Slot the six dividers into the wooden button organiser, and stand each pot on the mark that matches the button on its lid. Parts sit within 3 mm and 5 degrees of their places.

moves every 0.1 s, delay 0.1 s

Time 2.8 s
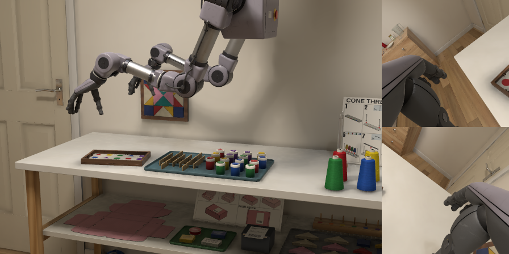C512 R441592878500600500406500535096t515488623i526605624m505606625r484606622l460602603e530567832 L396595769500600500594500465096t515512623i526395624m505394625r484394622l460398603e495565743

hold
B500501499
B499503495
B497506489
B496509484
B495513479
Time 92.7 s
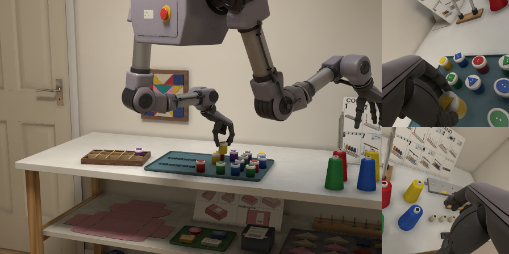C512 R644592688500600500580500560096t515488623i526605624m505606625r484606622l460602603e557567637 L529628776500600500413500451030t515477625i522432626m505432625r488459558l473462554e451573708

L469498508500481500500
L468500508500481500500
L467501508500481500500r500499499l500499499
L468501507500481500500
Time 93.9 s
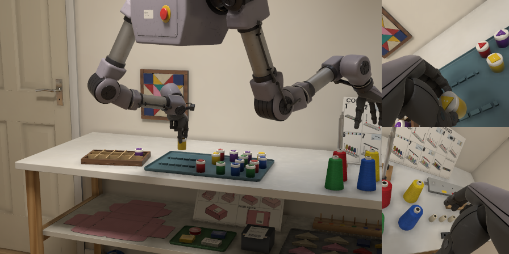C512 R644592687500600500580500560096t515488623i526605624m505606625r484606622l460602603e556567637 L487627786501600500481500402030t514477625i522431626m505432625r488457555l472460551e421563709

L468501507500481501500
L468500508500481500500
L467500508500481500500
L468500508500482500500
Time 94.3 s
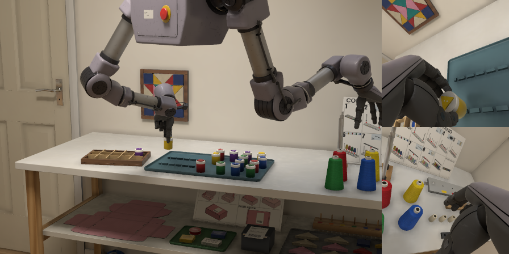C512 R644592687500600500580500560096t515488623i526605624m505606625r484606622l460602603e556567637 L472627790500600500510500401030t514477625i522431626m505432625r488457555l472460551e414559712

L469500507500481500500
L469500507500481501500
L469500508500482501500
L468499508500481500500
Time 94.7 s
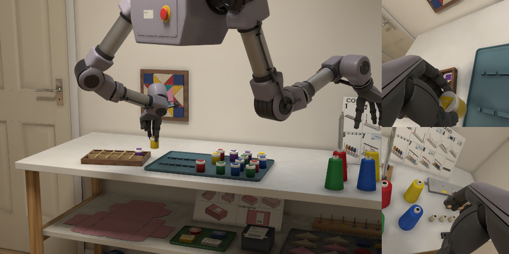C512 R643592687500600500580500560096t515488623i526605624m505606625r484606622l460602603e556567637 L458627793500600500538500407030t514477625i522431626m505432625r488457555l472460551e408553718

L467499508500481500500
L467500507500481501500
L468500508500481501500
L469500508499481500500
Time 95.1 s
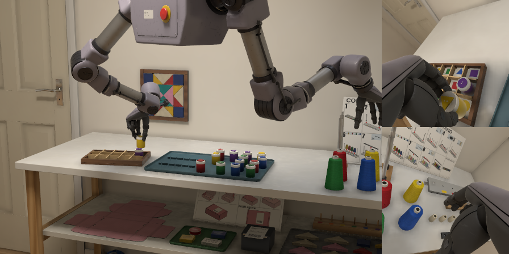C512 R643592687500600500580500560096t515488623i526605624m505606625r484606622l460602603e556567637 L444627796500600501563500422030t514477625i522431626m505432625r488457555l472460551e403547726

L468500508499481500500
L468499508500482500500
L468500507500481501500
L469500507500481501500
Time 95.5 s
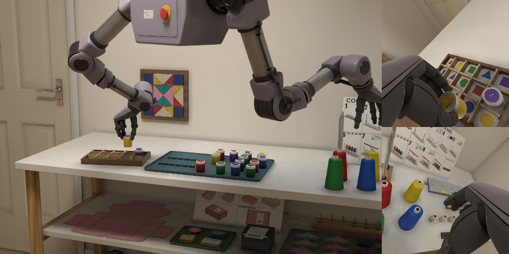C512 R644592687500600500580500560096t515488623i526605624m505606625r484606622l460602603e556567637 L430627800501600500583500444030t514477625i522431626m505432625r488457555l472460551e399539734

L468499508500481500500
L467499508500482500500
L469499508500482500500
L469500507499481500500
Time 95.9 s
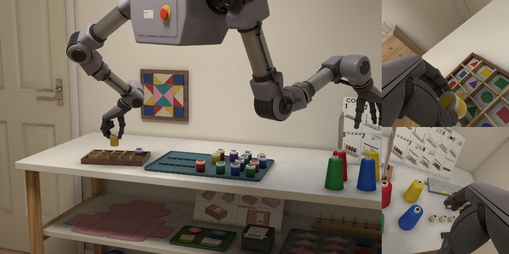C512 R643592688500600500580500560096t515488623i526605624m505606625r484606622l460602603e556567637 L415627803500600501595500469030t514477625i522431626m505432625r488457555l472460551e398531742

L473503507499483501500
L481510505500487501500
L490512501500492500500
L496506500500497500500
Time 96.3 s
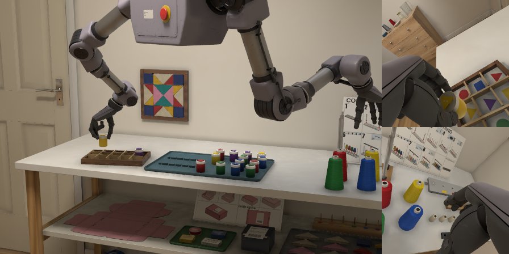C512 R643592688500600500580500560096t515488623i526605624m505606625r484606622l460602603e556567637 L404629806500600500600500495030t514477625i522431626m505432625r488457555l472460551e400531746

hold
L500500500
hold
hold
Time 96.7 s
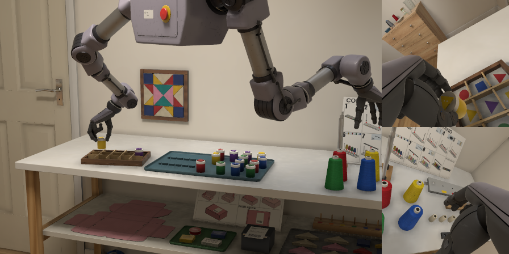C512 R643592687500600500580500560096t515488623i526605624m505606625r484606622l460602603e556567637 L403631806500600500600500497030t514477625i522431626m505432625r488457555l472460551e401533745

L500510500
L500520500
L501525499
L500525500
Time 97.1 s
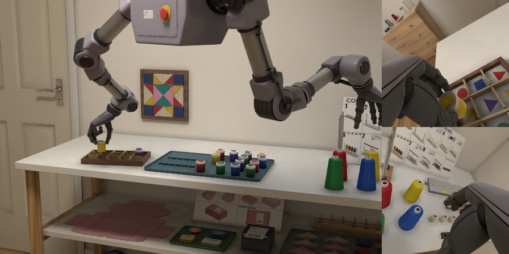C512 R643592687500600500580500560096t515488623i526605624m505606625r484606622l460602603e556567637 L403635806500600500600500497030t514477625i522431626m505432625r488457555l472460551e404539743

L500520500
L500514499
L500507500
hold
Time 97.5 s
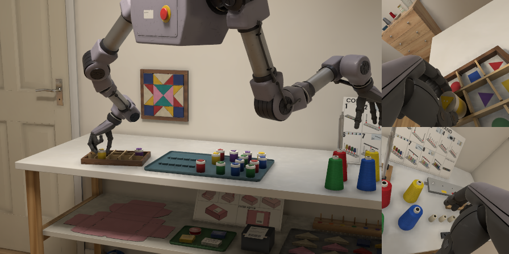C512 R644592687500600500580500560096t515488623i526605624m505606625r484606622l460602603e556567637 L403644806500600500600500497030t514477625i522431626m505432625r488457555l472460551e412548740

hold
Lt502490498i500506499m500503500
Lt501497500i500502500m500501500
Lt500501500i500499500m500500499
